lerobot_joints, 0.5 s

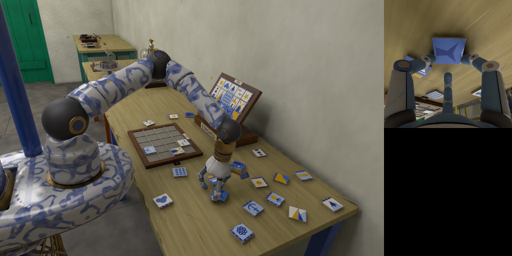R joints -29 71 -63 105 74 68 104, 478 -97 17, -9 10 -99, -98 -17 7, 48, tips 0 -35 146, 29 20 146, -22 13 143. Torso joints 584. Base. Camera 91 -673 626, 40 79 -47, 90 -43 4
{"j1.pos": -29.0, "j2.pos": 71.0, "j3.pos": -63.4, "j4.pos": 104.8, "j5.pos": 73.8, "j6.pos": 68.0, "j7.pos": 103.6, "grip.pos": 34, "thumb_x.pos": 0.0, "thumb_y.pos": -35.4, "thumb_z.pos": 146.2, "index_x.pos": 29.2, "index_y.pos": 20.2, "index_z.pos": 146.2, "middle_x.pos": -21.6, "middle_y.pos": 12.5, "middle_z.pos": 143.5, "t1.pos": 584.0, "forward.pos": 0.0, "left.pos": 0.0, "turn_left.pos": 0.0}

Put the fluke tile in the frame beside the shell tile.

{"j1.pos": -35.1, "j2.pos": 67.0, "j3.pos": -65.7, "j4.pos": 107.0, "j5.pos": 68.1, "j6.pos": 70.0, "j7.pos": 93.7, "grip.pos": 22, "thumb_x.pos": 0.0, "thumb_y.pos": -25.3, "thumb_z.pos": 143.6, "index_x.pos": 20.2, "index_y.pos": 8.3, "index_z.pos": 143.2, "middle_x.pos": -19.3, "middle_y.pos": 11.4, "middle_z.pos": 142.9, "t1.pos": 583.8, "forward.pos": 0.1, "left.pos": -0.1, "turn_left.pos": 0.0}
